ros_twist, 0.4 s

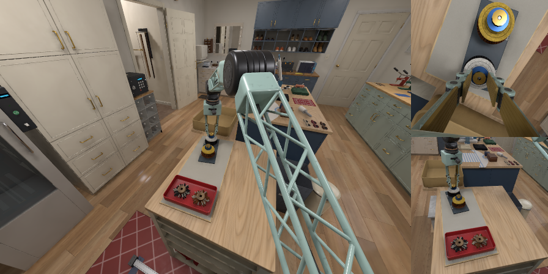R 888 525 129, 0 0 -100, -35 94 0, 39. Camera 61 243 719, 75 30 -59, 37 -93 0

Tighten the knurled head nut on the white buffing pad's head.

twist: {linear: {x: 0.001, y: 0.000, z: 0.000}, angular: {x: 0.00, y: 0.00, z: 0.00}}
gripper: {position: 0.020}
